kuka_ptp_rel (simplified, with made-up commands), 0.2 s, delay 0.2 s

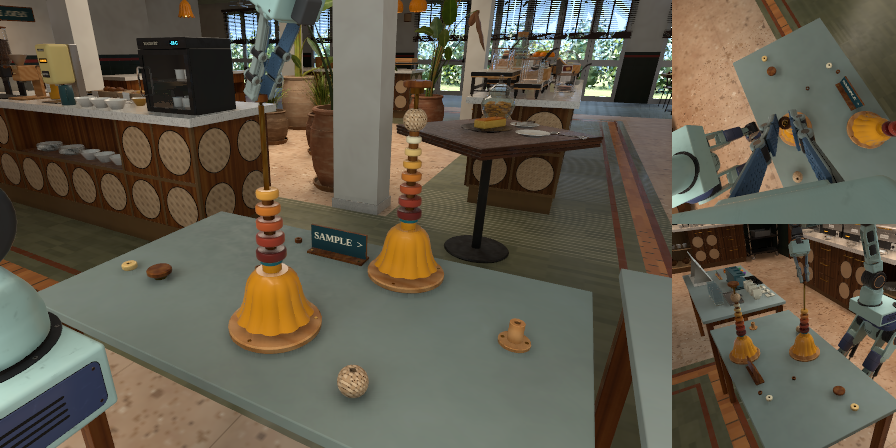R joints 5 12 -21 87 33 89 -106, 482 -33 472, 10 49 -87, 98 -21 0, 20. Torso joints 332. Base. Camera -106 -493 524, 81 44 -38, 48 -88 0

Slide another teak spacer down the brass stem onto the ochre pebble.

PTP_REL {A1 -1.19, A2 0.38, A3 -1.35, A4 2.23, A5 0.44, A6 -1.97, A7 -1.52}
GRIP(11.1)
